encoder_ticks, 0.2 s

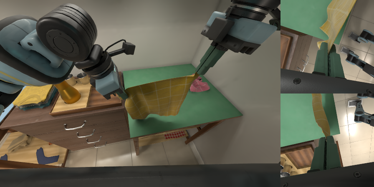R joints 153 47 -98 108 127 -92 144, 420 -185 350, -3 19 -98, -99 -16 0, 1. L joints 113 30 -63 122 93 -95 16, 406 53 257, 12 -30 -95, -96 -28 -3, 2. Torso joints 407. Base. Camera 191 -1 510, 66 -1 -75, -2 -100 0
3794,2586,933,3280,3488,1004,3683,1,3328,2394,1326,3433,3103,965,2236,2,407,0,0,2048

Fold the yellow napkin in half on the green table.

3784,2689,927,3332,3479,996,3635,0,3449,2289,1278,3370,3213,913,2277,0,407,0,0,2048
